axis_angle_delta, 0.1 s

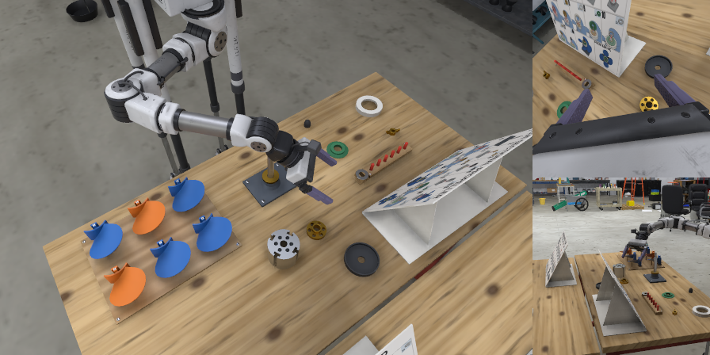R 825 16 176, 54 55 -64, 70 -71 -1, 110. Base. Camera 1177 -411 952, -48 32 -82, 57 82 -1

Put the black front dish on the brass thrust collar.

position: 5.3 0.4 -2.6; rotation: 0.00 0.00 -1.00 1.5
base: 0.0 0.0 0.0
